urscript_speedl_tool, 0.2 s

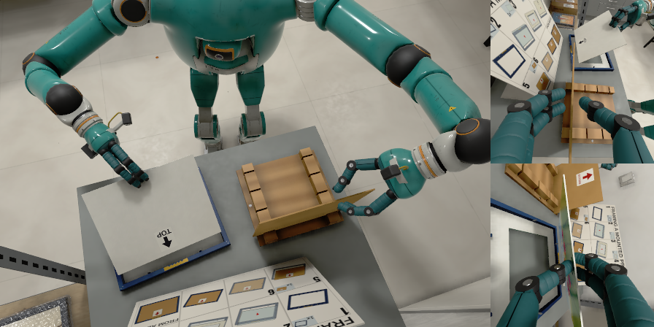R -224 696 281, 68 36 -64, 11 -91 -39, 0, tips 0 -6 144, 12 7 146, -12 7 146. L 206 616 214, -70 70 -15, -29 -9 95, 19, tips 0 18 145, 12 -18 147, -12 -17 147. Camera 858, 2 91 42, 100 -2 0

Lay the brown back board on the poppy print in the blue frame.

speedl(in_tool([-0.011, -0.013, 0.014, -0.02, 0.01, 0.01]), a=5) # right
rq_move(255) # right
set_thumb([0.000, 0.000, 0.000]) # right
set_index([0.000, 0.000, 0.000]) # right
set_middle([0.000, 0.000, 0.000]) # right
speedl(in_tool([-0.027, -0.002, 0.029, -0.01, -0.06, -0.02]), a=5) # left
rq_move(217) # left
set_thumb([0.000, 0.000, 0.000]) # left
set_index([0.000, 0.000, 0.000]) # left
set_middle([0.000, 0.000, 0.000]) # left
